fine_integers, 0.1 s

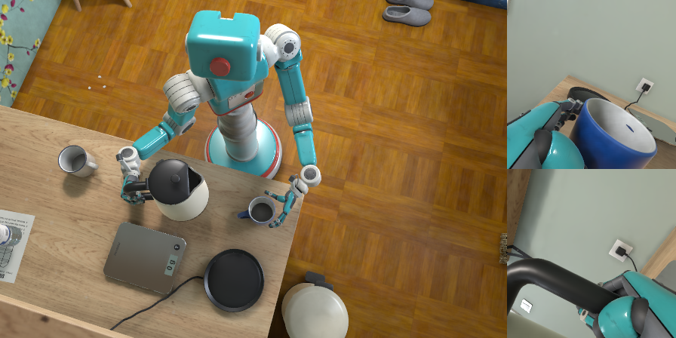R 222 -396 176, 77 43 47, 50 -87 -2, 0, tips 9 29 80, 14 31 81, 2 29 79, -8 27 78, -19 33 71. L 406 -95 71, -37 -91 -17, -93 38 0, 63, tips 10 19 75, 14 -81 76, 3 -82 76, -8 -82 74, -19 -77 61. Camera 539 -181 1187, -23 10 -97, 48 87 -3
22185,-39559,17600,-13799,-3396,-22793,0,874,2945,7957,1376,3072,8130,231,2931,7930,-758,2692,7847,-1878,3265,7114,40610,-9499,7098,10186,-15140,8555,6340,1006,1860,7507,1368,-8071,7561,265,-8154,7605,-849,-8152,7384,-1860,-7732,6083

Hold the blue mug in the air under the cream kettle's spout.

22252,-39556,17822,-13534,-2992,-22798,0,1816,5733,6119,1184,1563,7226,380,2606,7656,-740,2636,7819,-1638,3106,7058,40152,-10749,7074,10143,-15117,8549,6304,1006,1760,7607,1392,-8056,7584,265,-7954,7705,-849,-7952,7483,-1860,-7832,5983
